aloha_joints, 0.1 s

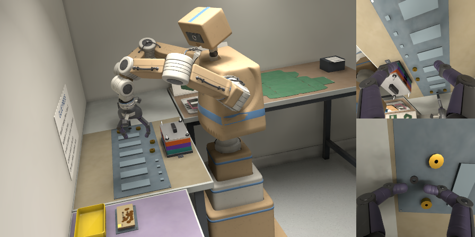R joints 117 30 -127 87 -66 21 55, 455 -301 26, 0 0 -100, -1 100 0, 26, tips 0 -22 130, 0 21 130. L joints 134 24 -121 86 -69 47 -42, 430 198 183, -6 -23 -97, 96 -27 0, 68, tips 0 43 146, 0 -42 147. Torso joints 395. Base. Camera 430 1587 810, -12 -91 -39, -98 18 -12
[2.340, 0.425, -2.106, 1.502, -1.197, 0.824, -0.741, 0.54, 0.000, 0.043, 0.146, 0.000, -0.042, 0.147, 2.035, 0.517, -2.210, 1.524, -1.158, 0.367, 0.959, 0.20, 0.000, -0.022, 0.130, 0.000, 0.021, 0.130, 0.395, 0.000, 0.000, 0.000]

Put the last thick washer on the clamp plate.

[2.340, 0.425, -2.106, 1.502, -1.197, 0.825, -0.741, 0.55, 0.000, 0.043, 0.146, 0.000, -0.042, 0.147, 1.990, 0.521, -2.216, 1.512, -1.130, 0.334, 0.952, 0.20, 0.000, -0.022, 0.130, 0.000, 0.020, 0.130, 0.395, 0.000, 0.000, 0.000]
